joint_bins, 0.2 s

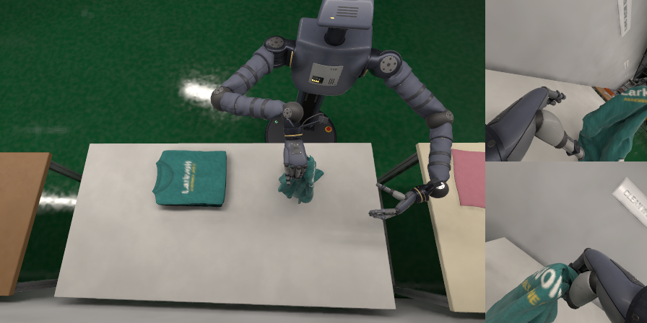R joints 95 34 -68 106 49 -77 56, 610 -60 1182, 40 11 -91, 88 23 42, 4, tips 16 26 123, 21 45 124, 4 45 124, -12 47 122, -28 88 110. L joints 49 57 -44 75 141 -56 3, 601 263 1023, -17 -95 -26, -99 17 0, 96, tips 15 12 123, 21 -106 124, 4 -106 125, -13 -107 122, -28 -104 102. Torso joints 664. Base. Camera 909 -145 2107, -32 -12 -94, -19 98 -6

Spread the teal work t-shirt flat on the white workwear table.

129 128 130 127 130 127 126 0 128 128 128 128 128 128 128 128 128 128 128 128 128 128 128 129 128 128 128 127 128 130 255 128 128 128 128 128 128 128 128 128 128 128 128 128 128 128 142 128 128 128
